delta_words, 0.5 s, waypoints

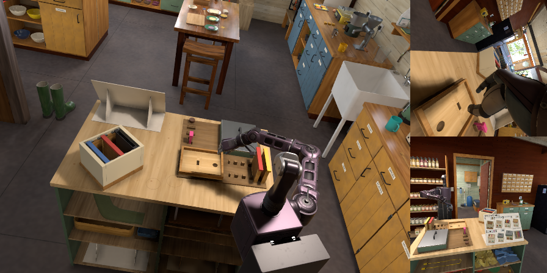R 281 1112 1161, -15 93 34, -96 -6 -28, 17, tips 12 19 105, 13 60 106, 6 37 62, -9 33 56, -18 33 51. Base. Camera 1327, 11 65 75, 99 -17 0

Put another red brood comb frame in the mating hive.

R right 187 down 35 away 60 cw 15 tipright 2t500500500i500500500m500500500r500500500l500500500 B500500500
